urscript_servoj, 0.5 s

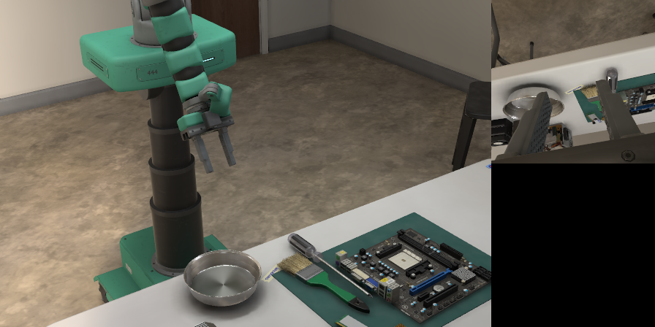R joints 17 14 10 33 -11 -8 -24, 568 -131 142, 56 1 -83, -1 100 0, 46. Torso joints 393. Camera 1759 -755 846, -77 44 -46, 52 86 -4
servoj([0.3020, 0.2436, 0.1666, 0.5762, -0.1903, -0.1436, -0.4136])
rq_move(148)
set_torso([0.393])

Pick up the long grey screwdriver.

servoj([0.1098, 0.3041, 0.2104, 0.5574, -0.1969, -0.2434, -0.3744])
